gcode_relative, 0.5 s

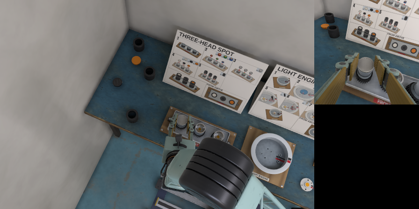R 607 -346 117, 19 -79 -58, -97 -23 0, 46. Base. Camera 571 40 1412, 12 -30 -95, -92 -40 1

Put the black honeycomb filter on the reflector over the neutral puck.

G91 G1 X0.0 Y0.1 Z-2.2 A0.1 B0.0 C0.2 S60.7
